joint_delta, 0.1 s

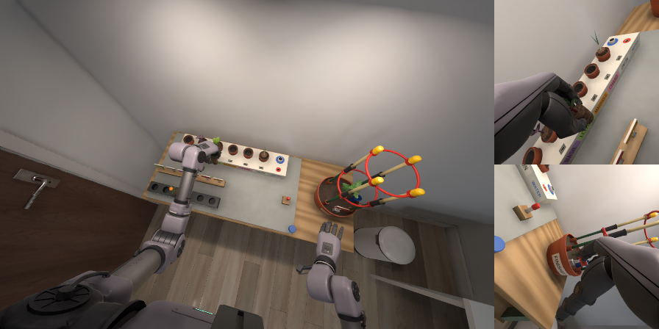R joints -43 22 133 150 47 -160, 281 -314 171, 24 -51 -83, 97 11 21, 96, tips 15 -12 123, 26 105 124, 5 106 125, -16 106 122, -40 102 103. L joints 10 6 98 23 -75 -27, 521 257 177, -1 0 -100, -88 47 1, 25, tips 15 -26 124, 22 -66 125, 5 -66 125, -12 -62 122, -31 -62 109. Torso joints 674. Base. Camera 217 14 924, 39 9 -92, 23 -97 0

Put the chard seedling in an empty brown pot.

R500502500502501501500 L570435415465496440485t501495499i500503499m500501500r500500500l500500500 B500500500
